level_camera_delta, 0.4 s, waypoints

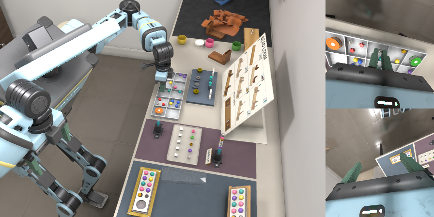R -291 694 478, 0 100 0, 42 0 91, 110. L 4 997 1051, 0 100 0, 19 0 98, 11. Base. Camera 1031, 0 73 68, 100 0 0

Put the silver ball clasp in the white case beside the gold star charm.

R500500500 L512428466500508500497
